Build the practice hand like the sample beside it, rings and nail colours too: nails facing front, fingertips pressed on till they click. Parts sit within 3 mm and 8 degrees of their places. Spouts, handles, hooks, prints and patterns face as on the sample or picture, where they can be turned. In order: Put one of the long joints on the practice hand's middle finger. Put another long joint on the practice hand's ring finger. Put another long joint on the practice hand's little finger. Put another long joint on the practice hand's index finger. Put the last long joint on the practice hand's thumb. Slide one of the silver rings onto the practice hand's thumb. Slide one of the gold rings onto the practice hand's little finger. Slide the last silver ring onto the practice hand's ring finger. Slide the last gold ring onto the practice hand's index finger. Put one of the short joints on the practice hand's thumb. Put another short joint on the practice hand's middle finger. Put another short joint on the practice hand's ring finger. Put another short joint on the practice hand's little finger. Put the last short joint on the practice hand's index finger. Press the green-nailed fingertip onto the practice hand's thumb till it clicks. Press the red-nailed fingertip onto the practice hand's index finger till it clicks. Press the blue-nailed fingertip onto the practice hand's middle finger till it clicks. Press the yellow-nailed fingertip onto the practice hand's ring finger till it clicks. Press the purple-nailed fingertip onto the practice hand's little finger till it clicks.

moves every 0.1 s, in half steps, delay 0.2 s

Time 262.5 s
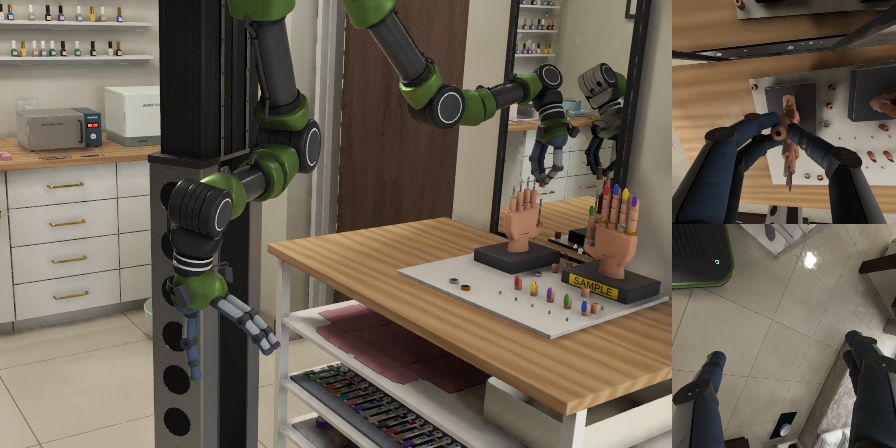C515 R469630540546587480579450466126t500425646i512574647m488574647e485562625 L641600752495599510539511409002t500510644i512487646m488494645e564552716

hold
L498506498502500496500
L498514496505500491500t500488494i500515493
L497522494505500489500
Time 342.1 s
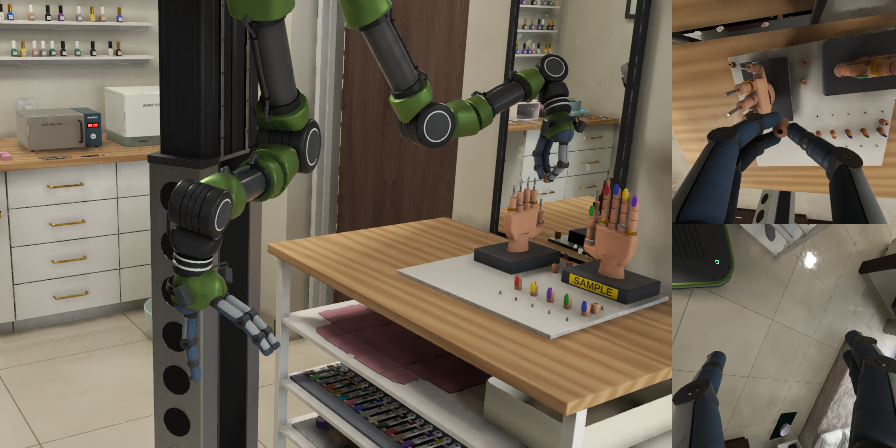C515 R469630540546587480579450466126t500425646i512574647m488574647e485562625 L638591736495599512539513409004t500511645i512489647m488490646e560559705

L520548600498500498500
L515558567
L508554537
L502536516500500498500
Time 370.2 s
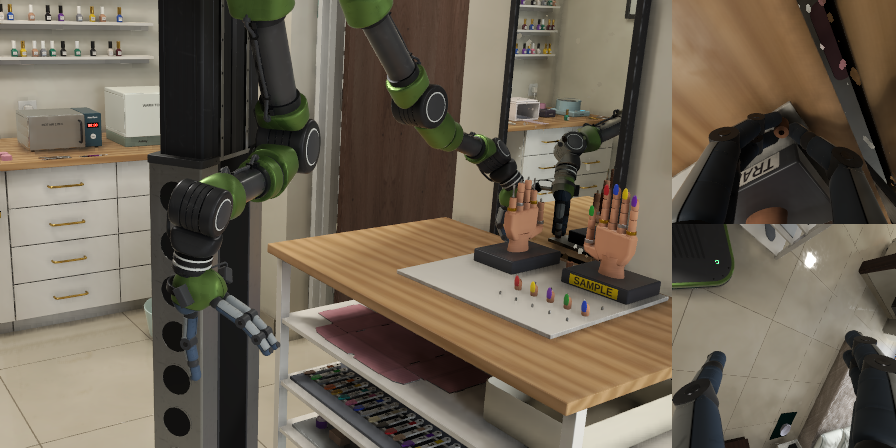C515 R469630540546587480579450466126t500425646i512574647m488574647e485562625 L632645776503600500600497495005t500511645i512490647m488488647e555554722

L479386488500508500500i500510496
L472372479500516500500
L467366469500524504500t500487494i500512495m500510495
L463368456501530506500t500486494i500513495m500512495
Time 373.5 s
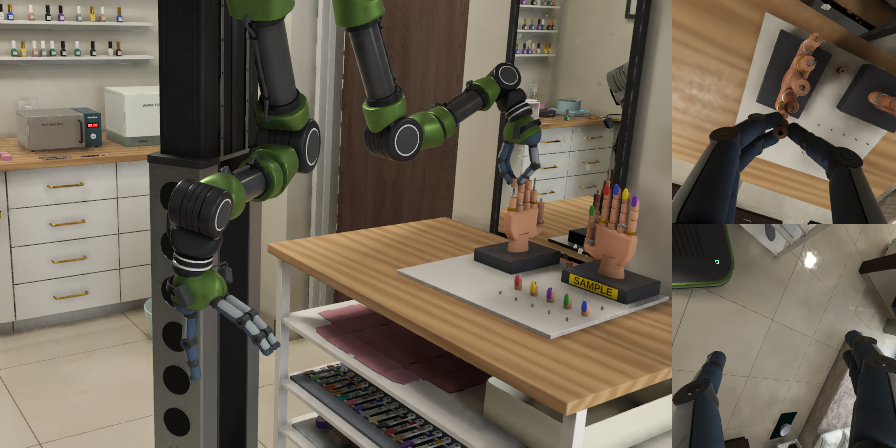C515 R469630540546587480579450466126t500425646i512574647m488574647e485562625 L620597737497600502580503440004t500511645i512490647m488488646e540569701

L496496498
hold
Lt500486494i500513494m500513494
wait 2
L498510498
L498520498
L496530498
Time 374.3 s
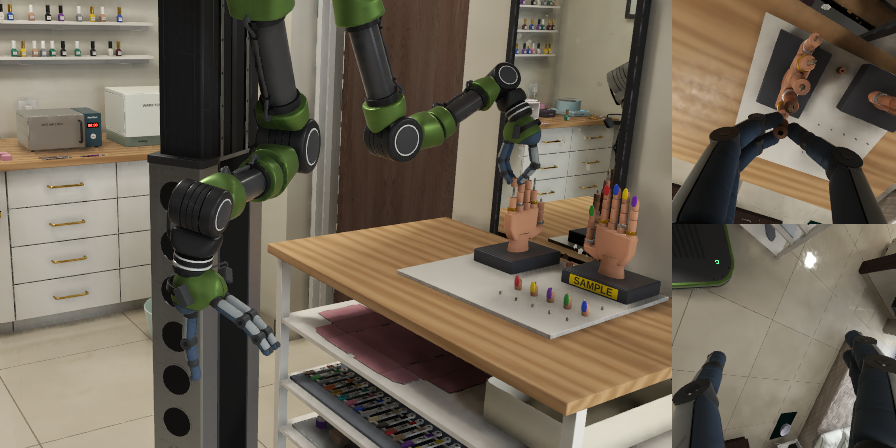C515 R469630540546587480579450466126t500425646i512574647m488574647e485562625 L620597737497600502580503440004t500511645i512490646m488489646e540569701

L496530498
L496526498
L498518498
L498510498
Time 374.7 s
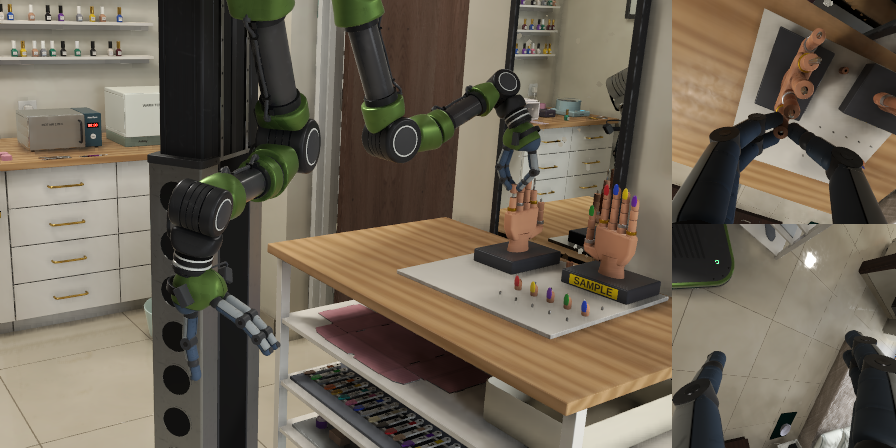C515 R469630540546587480579450466126t500425646i512574647m488574647e485562625 L620602737497600502580503440004t500511645i512490646m488489646e539569700

hold
hold
hold
Lt500491497i500508497m500507497
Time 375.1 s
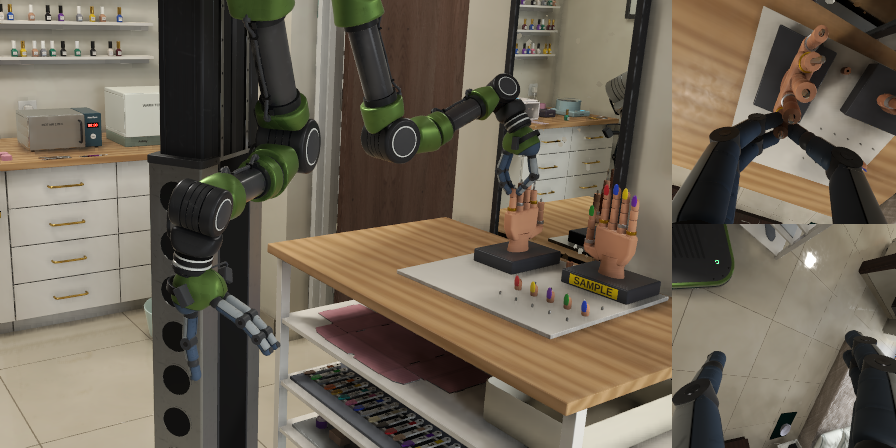C515 R469630540546587480579450466126t500425646i512574647m488574647e485562625 L620604737497600502580503440004t500511645i512490646m488489646e539570700

Lt500499500i500501500m500501500
Lt500501500i500499500m500499500
Lt500502500i500498500m500498500
Lt500503499i500497499m500497499
Lt500506500i500492500m500494500
Lt500515500i500482500m500484500
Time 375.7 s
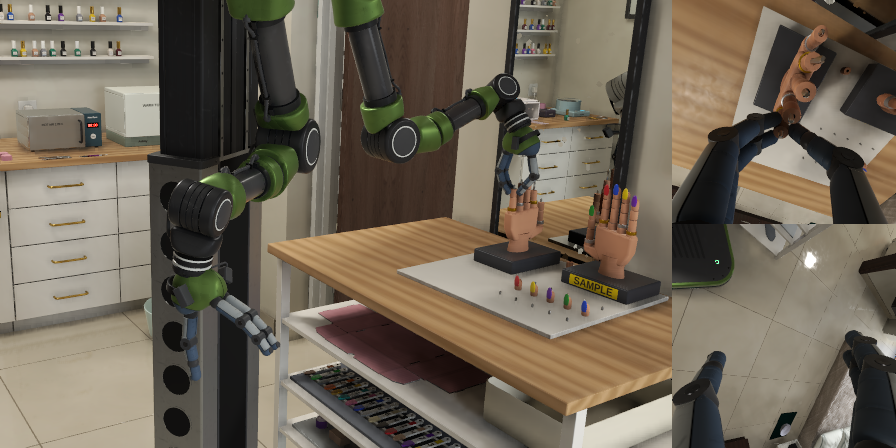C515 R469630540546587480579450466126t500425646i512574647m488574647e485562625 L620604737497600502580503440009t500513645i512488647m488487646e539570700

Lt500514500m500487500
L496498498t500510500i500490500m500491500
Li500497500
hold
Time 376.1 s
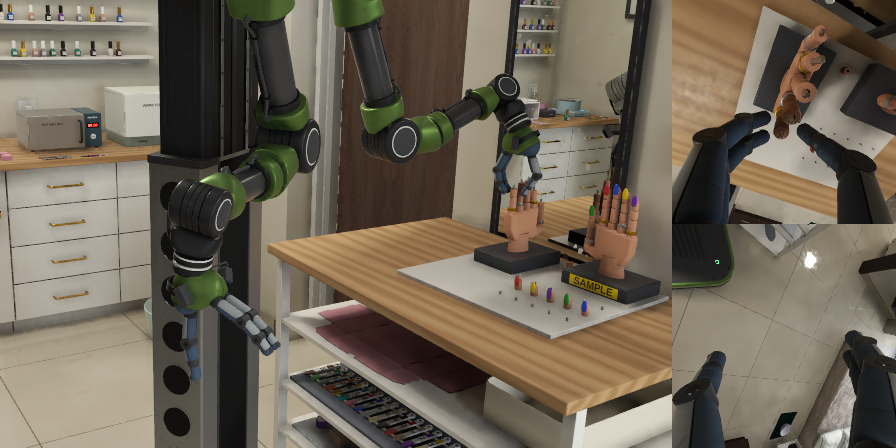C515 R469630540546587480579450466126t500425646i512574647m488574647e485562625 L620604737497600502580503440037t500527645i512473647m488474646e539570700

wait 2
L498496498
L498488498
L498470498502498502500
L506452495504494502500
L523432488506486501500
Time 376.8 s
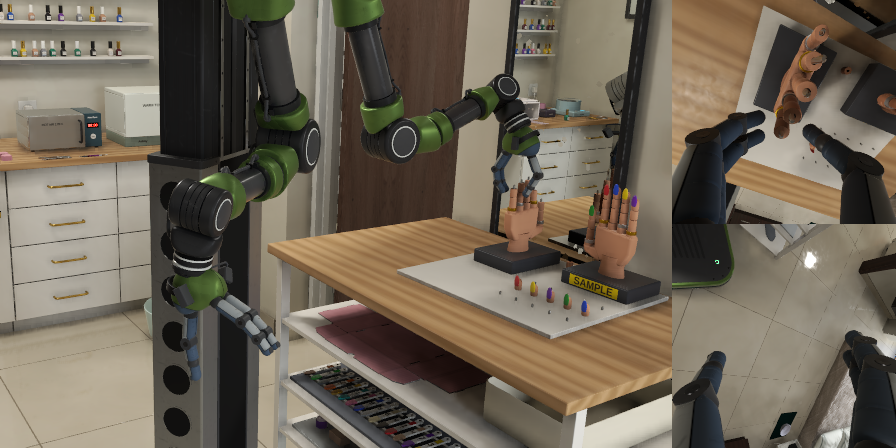C515 R469630540546587480579450466126t500425646i512574647m488574647e485562625 L620603737497600502580503440041t500529645i512471647m488472646e539570700

L548434479508478499500
L580460472507472493500
L601498469507468489500
L612542470507468485500
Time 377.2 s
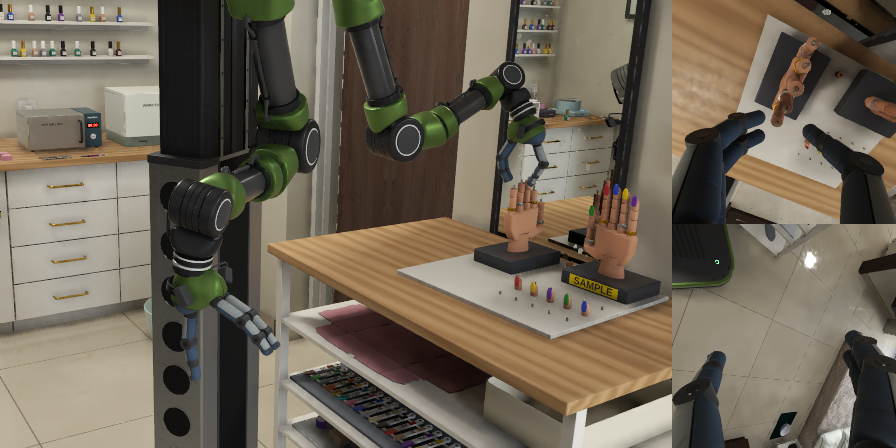C515 R469630540546587480579450466126t500425646i512574647m488574647e485562625 L626594735497600505585505448041t500529645i512471647m488472646e544568700

L608574475504470483500
L599600482504472483500
L585618487505474485500
L571628491507476487500
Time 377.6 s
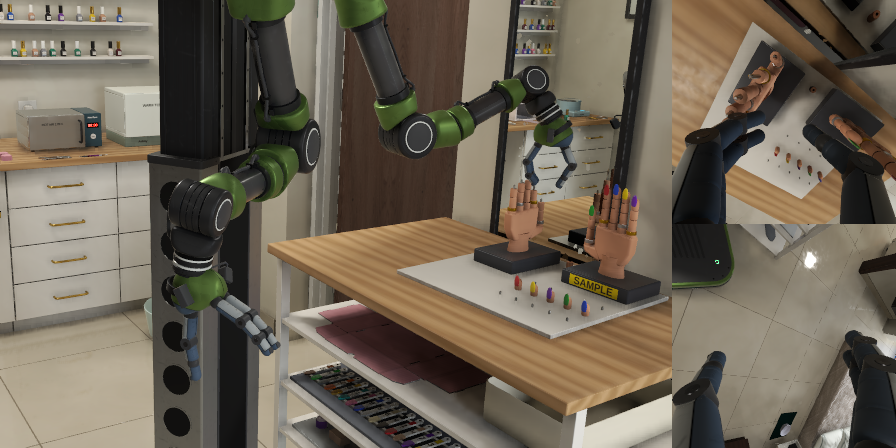C515 R469630540546587480580450466126t500425646i512574647m488574647e485562625 L642600731502600507592501461041t500529645i512471647m488472646e549566699

L557636492507478491500
L544638493507480493500
L530630497508482497500
L516608498506486497500
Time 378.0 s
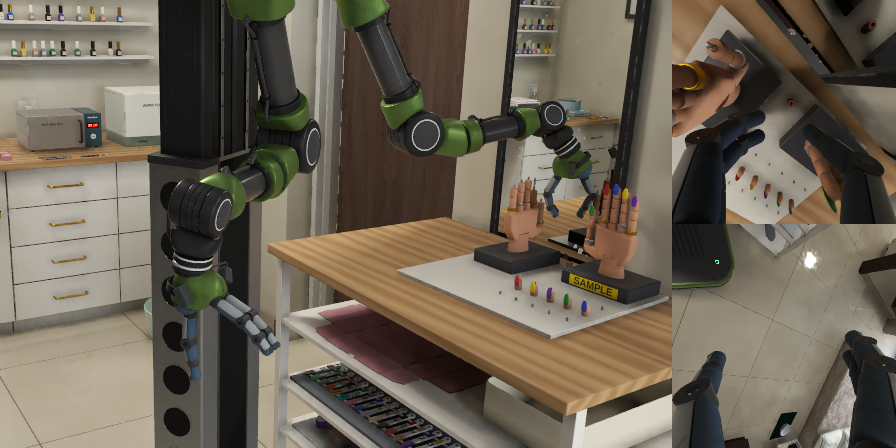C515 R469630540546587480579450466126t500425646i512574647m488574647e485562625 L655623730506599511597497475041t500529645i512471647m488472646e554564698

L506578499506490499500
hold
hold
L498504498
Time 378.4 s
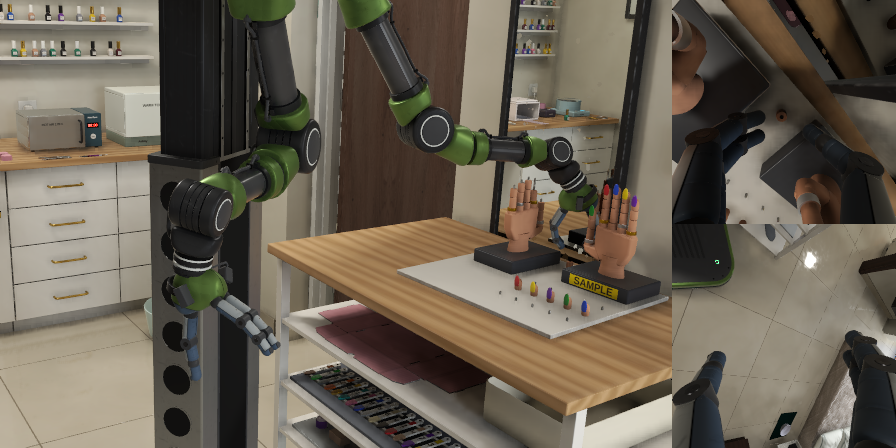C515 R469630540546587480579450466126t500425646i512574647m488574647e485562625 L657638730505599515598497481041t500529645i512471647m488472646e558562698

hold
hold
hold
L498516500t500495500i500505500m500504500
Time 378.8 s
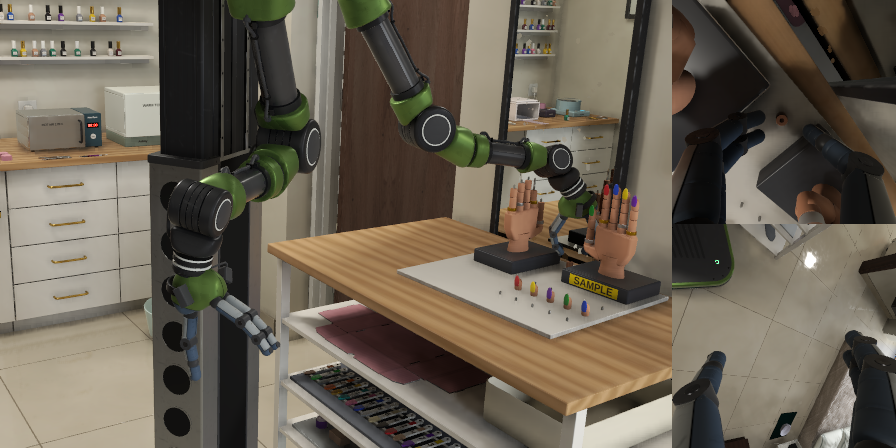C515 R469630540546587480579450466126t500425646i512574647m488574647e485562625 L658638730506599515598497482041t500529645i512471647m488472646e558562698

L498532502
L498542502i500505500m500504500
L498540500498500500500t500495500i500505500m500504500
L498532500i500505500m500504500
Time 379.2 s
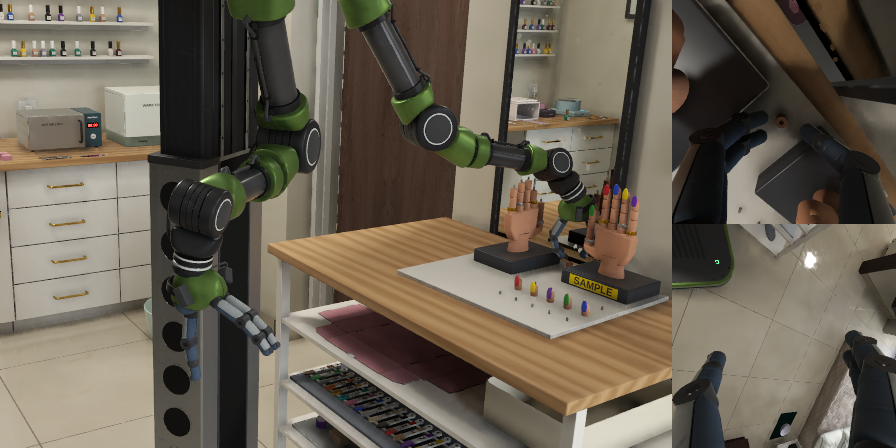C515 R469630540546587480579450466126t500425646i512574647m488574647e485562625 L658642730506599515598497482032t500525645i512476647m488475646e559561698

L498520500t500496500i500505500m500504500
Lt500496500i500505500m500504500
Lt500496500i500505500m500504500
Lt500496500i500505500m500504500
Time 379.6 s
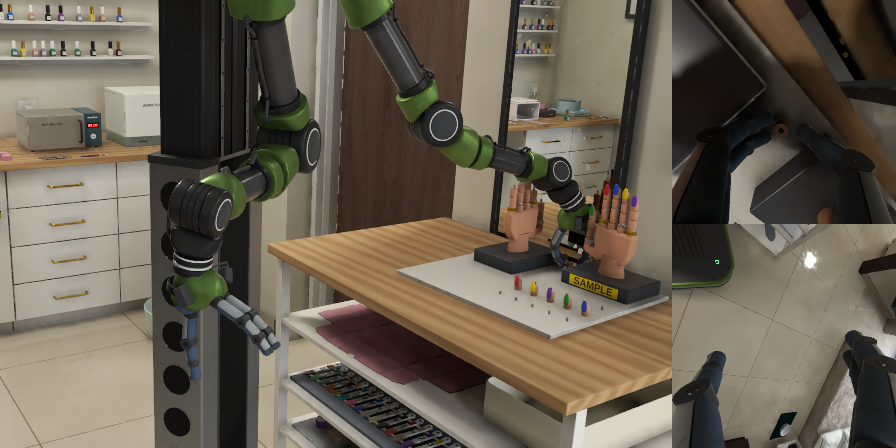C515 R469630540546587480579450466126t500425646i512574647m488574647e485562625 L658647731505599514598497481021t500519645i512482647m488480646e562559699

L498498498t500496500i500505500m500504500
Lt500496500i500505500m500504500
Lt500496501i500505500m500504501
L498490498t500496500i500506499m500504500
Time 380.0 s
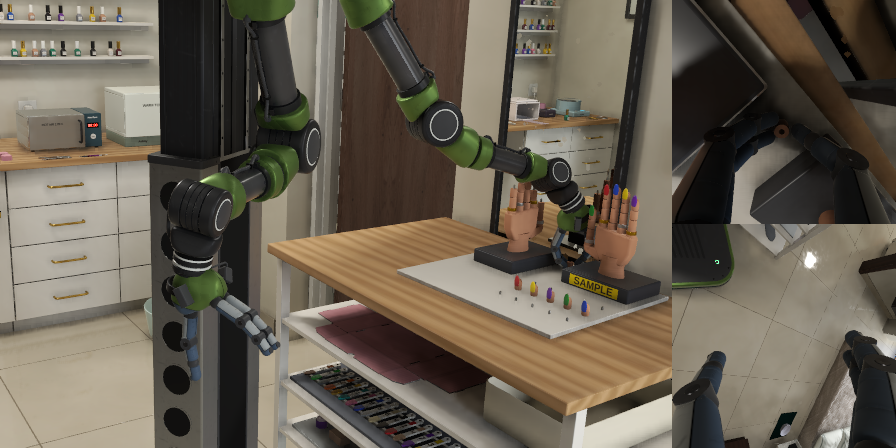C515 R469630540546587480579450466126t500425646i512574647m488574647e485562625 L658647731505599514598497482011t500515645i512488647m488485646e562559699

L498480498t500495500i500506500m500505500
L496460500500504496500t500498499i500501499m500501499
L496440500499510492500t500492497i500505498m500505498
L494414505499520488500t500487493i500510495m500509496
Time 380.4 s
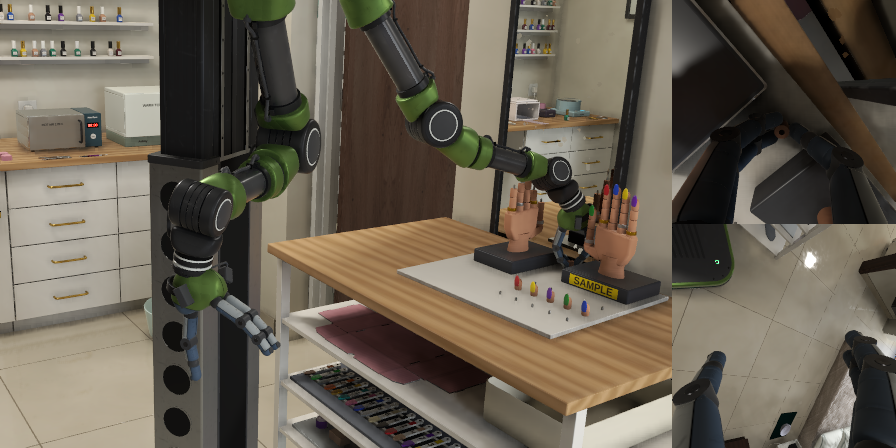C515 R469630540546587480580450466126t500425646i512574647m488574647e485562625 L658645730506599514598497481008t500513646i512490648m488487647e561560699

L495388507496528484500t500484492i500513494m500512495
L493370513494536484500
L490362519495540488500t500487494i500513494m500513495
L485362526497544494500
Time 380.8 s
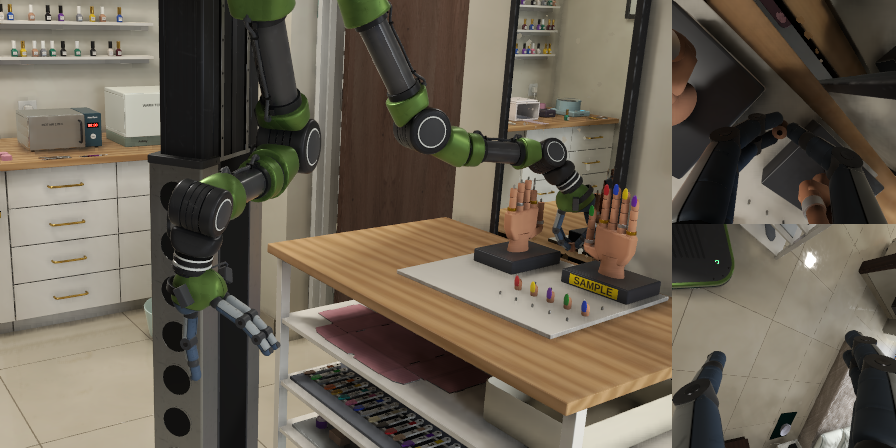C515 R469630540546587480579450466126t500425646i512574647m488574647e485562625 L658630731514598511595490469004t500510644i512490647m488487646e553564698

L479366532500546498500
L469376535502548504500
L460386540505548506500
L448398542507548509500
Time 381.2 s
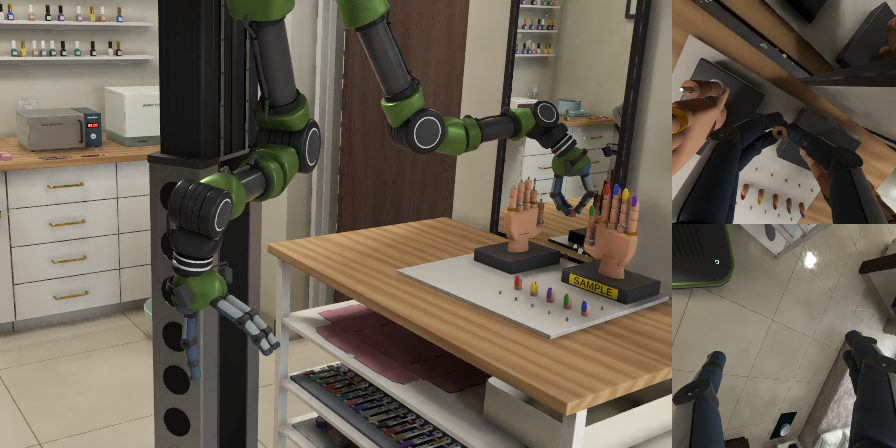C515 R469630540546587480579450466126t500425646i512574647m488574647e485562625 L655609736519598507584487447004t500510644i512491646m488487646e553564702

L438408541507546511500
L430424541509546511500
L426436540509546509500
L427450536509546507500
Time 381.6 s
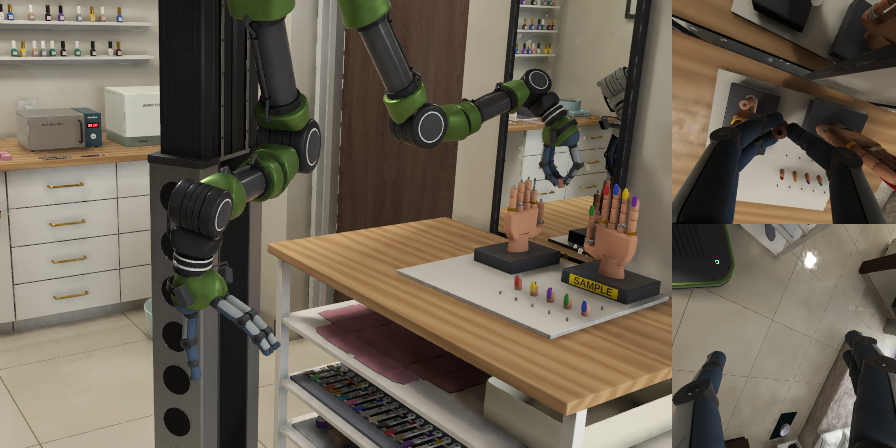C515 R469630540546587480579450466126t500425646i512574647m488574647e485562625 L645593743516599506566494425004t500510644i512491646m488487646e554562707

L433464529505542506500
L450478519500534502500
L469486511498526500500
L484494506498516500500
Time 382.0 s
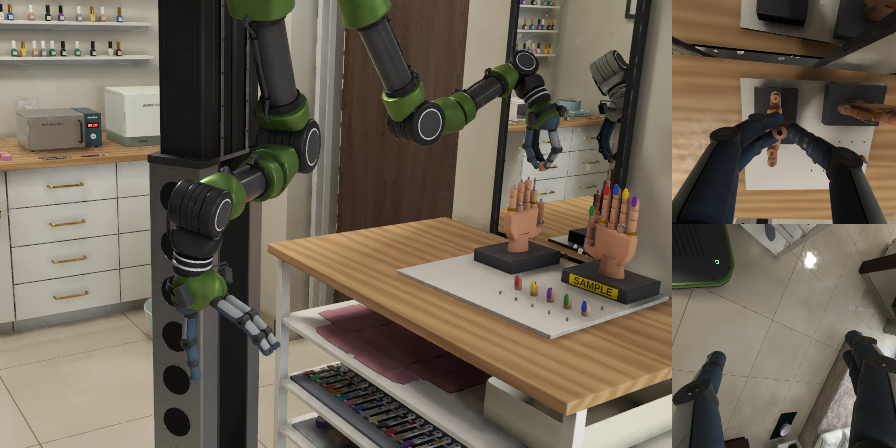C515 R469630540546587480579450466126t500425646i512574647m488574647e485562625 L636588747515599506550498413004t500510644i512491646m488487646e553561711

L492496501
hold
hold
hold
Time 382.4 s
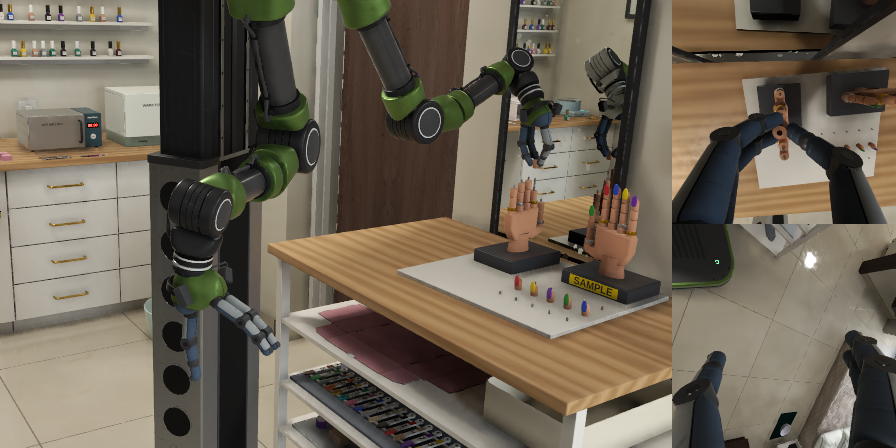C515 R469630540546587480580450466126t500425646i512574647m488574647e485562625 L635587748515599504544497410004t500510644i512491646m488487646e553561712

L500498498503500506500
L502500498505500512500
L504502496510500515500
L504504496510500515500
L500508496507500511500t500488495i500514494m500513494
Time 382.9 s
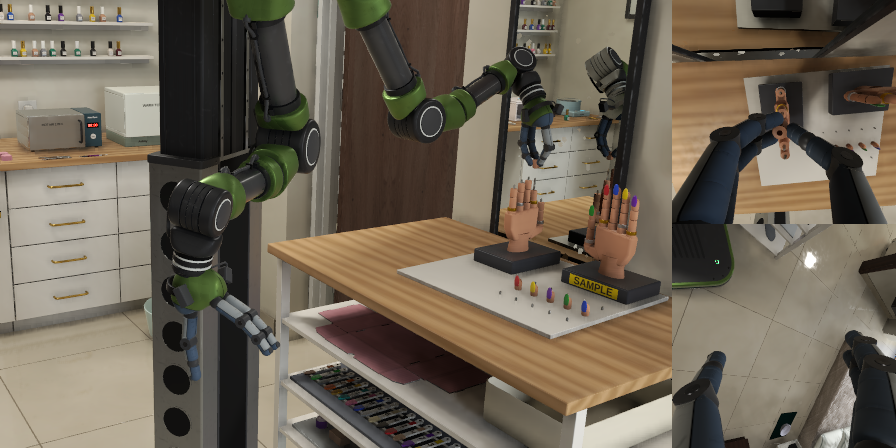C515 R469630540546587480579450466126t500425646i512574647m488574647e485562625 L635588748510599507544502410004t500510644i512491646m488487646e555559712

L498512496
L496518498
L496526498
L498528498
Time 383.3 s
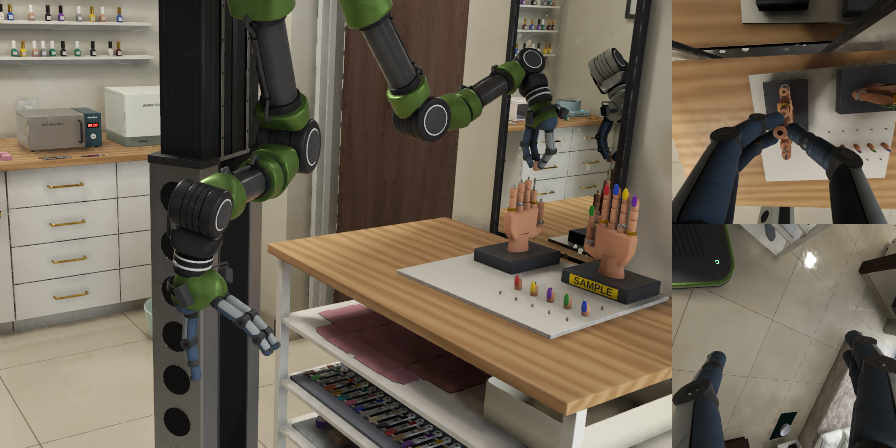C515 R469630540546587480579450466126t500425646i512574647m488574647e485562625 L635590747506599509543506410004t500511645i512491646m488488646e556559712

L498528498
L498518498
hold
hold
